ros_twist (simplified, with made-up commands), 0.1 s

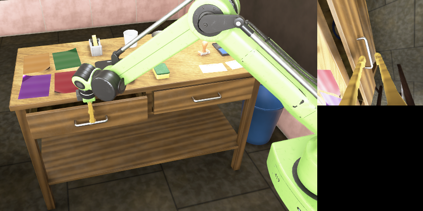R 711 -609 126, -1 -31 -95, 1 95 -31, 30. Camera 726 498 999, -21 -77 -61, -96 26 1

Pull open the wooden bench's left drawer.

twist: {linear: {x: 0.000, y: -0.029, z: -0.079}, angular: {x: 0.00, y: 0.01, z: 0.09}}
gripper: {position: 0.030}
